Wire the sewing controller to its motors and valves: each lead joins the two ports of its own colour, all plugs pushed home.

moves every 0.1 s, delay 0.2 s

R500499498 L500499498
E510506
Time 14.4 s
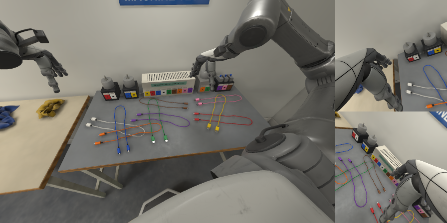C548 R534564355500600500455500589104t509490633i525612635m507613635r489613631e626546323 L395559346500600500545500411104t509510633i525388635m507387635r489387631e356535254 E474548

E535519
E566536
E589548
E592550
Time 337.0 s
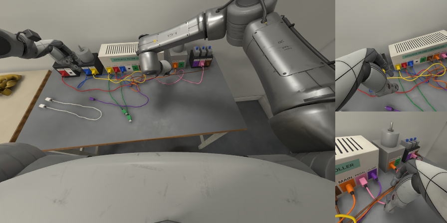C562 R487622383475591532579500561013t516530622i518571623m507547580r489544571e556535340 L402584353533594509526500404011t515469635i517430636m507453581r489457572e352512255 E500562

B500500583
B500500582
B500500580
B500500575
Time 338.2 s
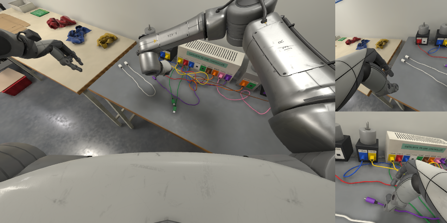C562 R487622383476591532579500561013t516530622i518571623m507547580r489544571e555535341 L402584353533594509526500404011t515469635i517430636m507453581r489457572e351512253 E500562

L502499500500500500500
hold
hold
hold
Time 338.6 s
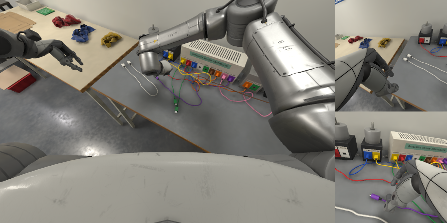C562 R487622383475591532579500561013t516530622i518571623m507547580r489544571e553535341 L402584354533594509526500404011t515469635i517430636m507453581r489457572e351512251 E500562

R493509508
R487520516
R486527517
R489528514
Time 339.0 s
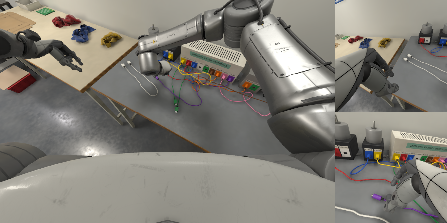C562 R485625385475591532579500561013t516530622i518571623m507547580r489544571e552537342 L402584354533594509527500404011t515469635i517430636m507453581r489457572e351512252 E500562

R493527509
R496524504
R499519501
R500513500
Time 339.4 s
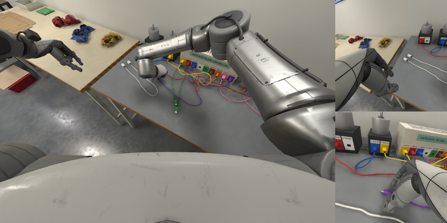C562 R481636390476592532579500561013t516530622i518571623m507547580r489544571e545546340 L402584353533594509526500404011t515469635i517430636m507453581r489457572e351512251 E500562

R501506499
hold
Rt500502500i500498500
Rt500506499i501494498m500500497r500500497
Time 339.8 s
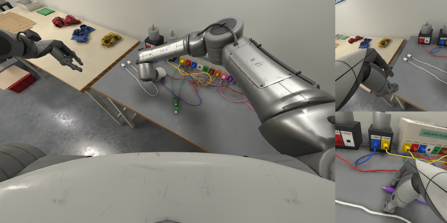C562 R480640391475591533579500561012t516531621i518571623m507547580r489544571e543550340 L402584354533594509526500404011t515469635i517430636m507453581r489457572e351512252 E500562

Rt501511498i502489497
Rt501514496i502487495m500500496r500500497
R501502499t501512497i502489496m500500497r500500497
Rt500512497i501490496m500500497r500500497
Rt500511498m500500497r500500497
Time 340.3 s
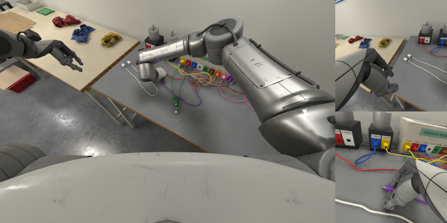C562 R480641391475591532579500561002t518537620i519564621m507547577r489544568e543551340 L402584354533594509526500404011t515469635i517430636m507453581r489457572e351512252 E500562

Rt500511497i502490496m500500497r500501497
R502501500t500511497i502489496m500500497r500501497
Rt500511497m500500497r500501497
R502500500t501512497m500500497r500501497
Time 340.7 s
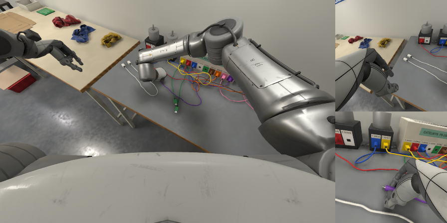C562 R480641391475591532579500561001t518538620i519564621m507547573r489544565e543551340 L402584354533594509526500404011t515469635i517430636m507453581r489457572e351512252 E500562

R501495499t501512497m500501497
R501488499t501512497r500501499
R501478499t501510497r500501499
R501470499t500505499i501494498
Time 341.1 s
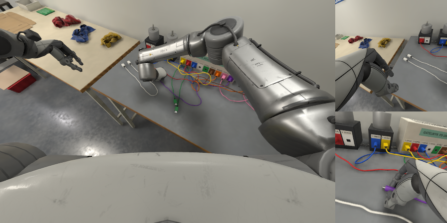C562 R480640391475591532579500561001t518538621i519563622m507548569r489545561e543550340 L402584354533594509526500404011t515469635i517430636m507453581r489457572e351512252 E500562

R501467499t500504499i501495498
R501470499t500504499
R500481499t500505499
Rt500505499
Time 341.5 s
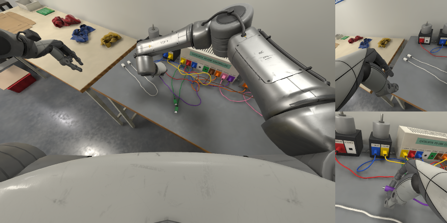C562 R480630391475591533579500561002t518538622i519564623m507548568r489546560e545543341 L402584353533594509526500404011t515469635i517430636m507453581r489457572e351512251 E500562

Rt500506498i501494497
hold
hold
hold
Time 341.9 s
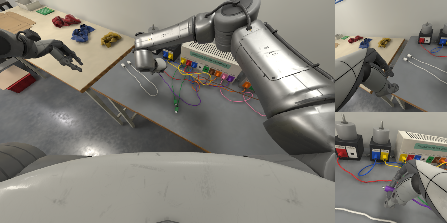C562 R480625391475591532579500561002t518537622i519564623m507548568r489546560e546540341 L402584354533594509526500404011t515469635i517430636m507453581r489457572e351512251 E500562

R509499495500513500500t500509497i501491496
R517499491500527500500t500510497
R519499489500533500500t501511497i502490496
R518500490500534500500t501513495i502488494
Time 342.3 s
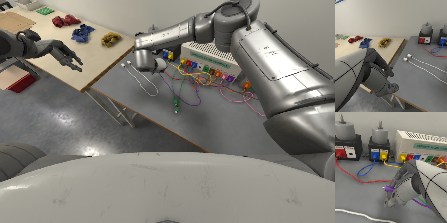C562 R481625390477591534583500556002t518538622i519564623m507548568r489546560e545540341 L402584353533594509526500404011t515469635i517430636m507453581r489457572e351512251 E500562

R518500491500535500500t501515494i503485493
R519500490500535499500t501517493i503483491
R519500490500534499500t502519492i504481490
R519500491500534499500t502521491i503480488e485511495
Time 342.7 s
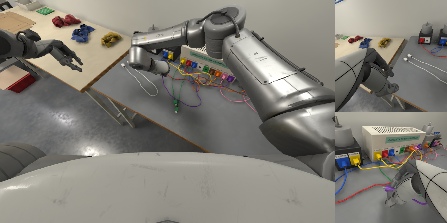C562 R490625387495591541599501510001t518539622i519563623m507548568r489546560e540545340 L402584354533594509527500404011t515469635i517430636m507453581r489457572e351512251 E500562

R520500491500534500500t502521491e485504496
R520499491501534500500t502522491e487503497
R521500491501534500500t502521491e492507498
R523500491500533499500t502521491e498510498
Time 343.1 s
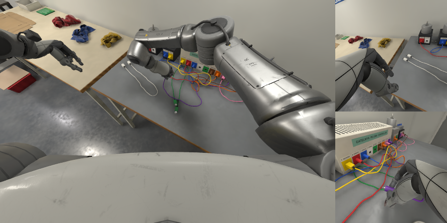C562 R498626383516591538592500461001t518539622i519563622m507548568r489546560e535549338 L402584353533594509526500404011t515469635i517430636m507453581r489457572e351512251 E500562

R526499491500533500500t502521490i504480488e505509501
R527500490500532500500t502521490e510508502
R530500489500531500500t502521491e518506504
R532500488500529500500t502521491e527507505
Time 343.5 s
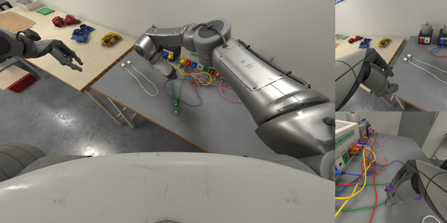C562 R508626380532591527564500423000t518539622i519563623m507548568r489546560e535551338 L402584353533594509526500404011t515469635i517430636m507453581r489457572e351512251 E500562

R535500487500526500500t502521491e535501505
R537500486500521500500t502521491e537494505
R538499484499512500500t502521491e538486503
R539499483t502521491
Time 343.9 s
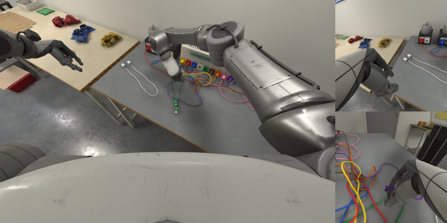C562 R521626375541590512526501404000t518539621i520563623m507548568r489546560e547552340 L402584353533594509526500404011t515469635i517430636m507453581r489457572e351512251 E500562

R539500483t502521491
R540500483t502521491
R540500483t502521491
R540500483t502521491
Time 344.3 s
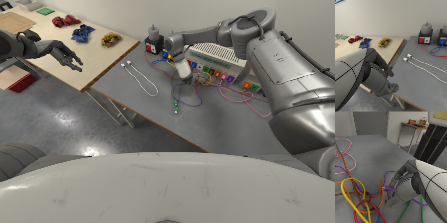C562 R536626368542590507516500401000t518539621i520563623m507548568r489546560e565546341 L402584353533594509526500404011t515469635i517430636m507453581r489457572e351512251 E500562

R539500484t502521491
R539500484t502521491
R539500483t502519492i503482490
R539500483t501514495i501487494m500501499r500501499
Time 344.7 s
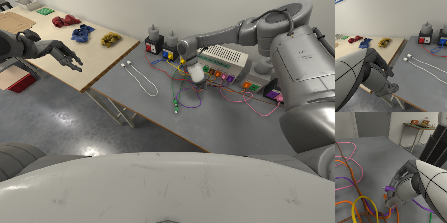C562 R553627362542591507516500401000t518539621i520563623m507548568r489546560e582542339 L401584353533594509526500404011t515469635i517430636m507453581r489457572e350512251 E500562

R539500483t500509497i501491496
R539500483t501509497
R540500483t501509497r500500501
R539500484t501510497
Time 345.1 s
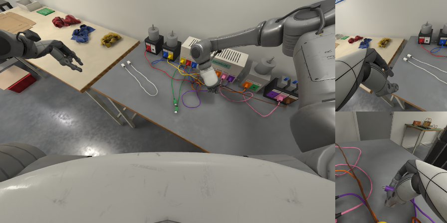C562 R568627355542591507516500401001t518539622i519563623m507549567r489547559e596539334 L401584353533594509526500404011t515469635i517430636m507453581r489457572e350512251 E500562

R539501484
R539501483
R539500483e525492482
R539500483e523492482
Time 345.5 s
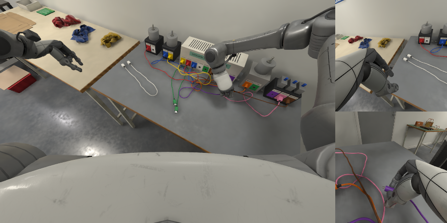C562 R585627349542591507516500401002t518538622i519563623m507549567r489547560e609536327 L401584354533594509526500404011t515469635i517430636m507453581r489457572e350512251 E500562

R539500484e524493480
R538500484e522494480
R538500483
R538500483
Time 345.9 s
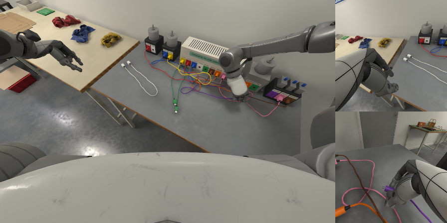C562 R601628343542591507516500401002t518538622i519563623m507549567r489547560e620533319 L401584354533594509526500404011t515469635i517430636m507453581r489457572e350512251 E500562

R539499484
R539500483
R539500483
R538500483
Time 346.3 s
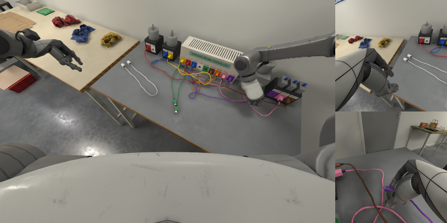C562 R617628336542591507516500401002t518538622i519563623m507549567r489547560e629530309 L401583354533594509526500404011t515469635i517430636m507453581r489457572e350512251 E500562

R538500483
R538500483
R536500484
R533500485
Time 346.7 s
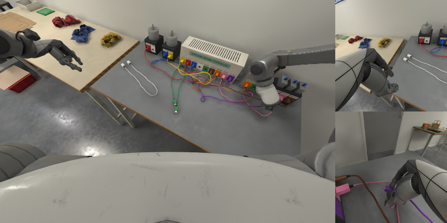C562 R633628330542591507516500401002t518538622i519563623m507549567r489547560e637528299 L401583354533594509526500404011t515469635i517430636m507453581r489457572e350512251 E500562

R527499487
R521499490
R511499494
hold
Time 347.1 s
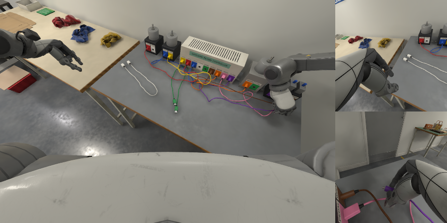C562 R647628324542591506516500401002t518538622i519563623m507549567r489547560e641527290 L401583354533594509526500404011t515469635i517430636m507453581r489457572e350512251 E500562

hold
hold
R500499499
Rt501510496i502491496m500499501
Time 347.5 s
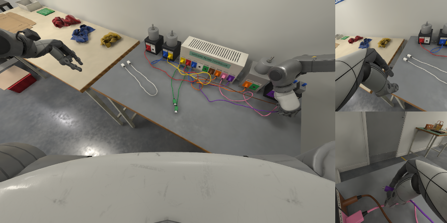C562 R650628323542591506516500401002t518538622i519563623m507549567r489547560e642526288 L401583354533594509526500404011t515469635i517430636m507453581r489457572e350512252 E500562

R499499499
hold
hold
hold
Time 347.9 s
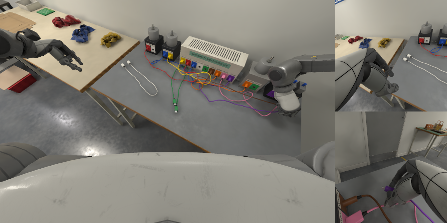C562 R649628323542591506516500401001t518538622i519563623m507548568r489547560e642526288 L401583354533594509526500404011t515469635i517430636m507453581r489457572e350512252 E500562

R498488503498493500500
R496476507496485499500
R493474510494478498500
R492481512493474497500t501513495i501489495
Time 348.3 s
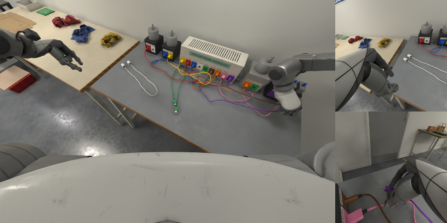C562 R649625324541591508523498403001t518538622i519563623m507548568r489547560e642526288 L401583354533594509526500404011t515469635i517430636m507453581r489457572e350512251 E500562

R492488513492471495500t502515494i502487493
R493494513492471494500t502514494i502488494
R494500514493470494500t501511496i502490496m500500499e490497517
R496506515494472494500t501510496i501491496
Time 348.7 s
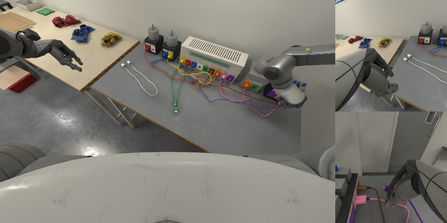C562 R646618330542590514557486419001t518539622i519563623m507548568r489547560e641521290 L401583354533594509526500404011t515469635i517430636m507453581r489457572e350512252 E500562

R499513519496478494500t501512496i502489495
R502520520498485496500t502514494i503486493
R505522518499492498500t502517493i503484492
R506521513t502519492i503482490m500500501
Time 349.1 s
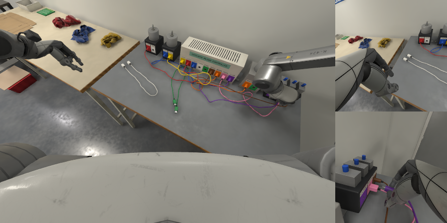C562 R645622338543588523580475445001t518539622i519563623m507548567r489547560e637522296 L401584354533594509526500404011t515469635i517430636m507453581r489457572e350512252 E500562

R505517508t503521491i504480489
R504513505t503522490i503479488
R502507502t503519491i500482489
Rt502514494i502487493m500501499r500500499
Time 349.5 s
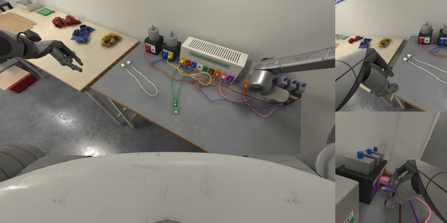C562 R647631343543587524582474449000t518539622i521563623m507548568r489547560e634528302 L401584354533594509526500404011t515469635i517430636m507453581r489457572e350512251 E500562

Rt502509497i502492496
hold
Ri502491496
Rr500500501
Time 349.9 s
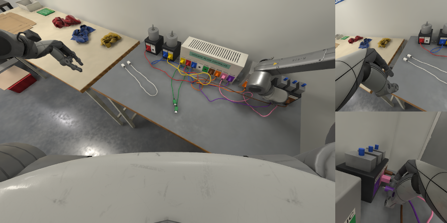C562 R647632344543587524582474449001t518539622i519564624m507549567r489547559e634529303 L401584354533594509526500404011t515469635i517430636m507453581r489457572e350512252 E500562

R501499500
R502499503500498500500
R502499505499497501500
R502499505
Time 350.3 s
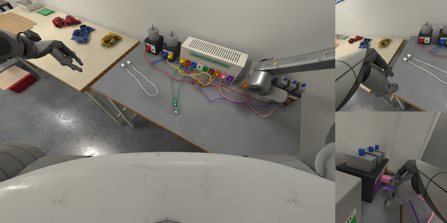C562 R647632344543587524582474449001t518539622i520564624m507549567r489547560e634529303 L401584354533594509526500404011t515469635i517430636m507453581r489457572e350512252 E500562

R502499504500499500500
R501499503
R501499502
R501499501
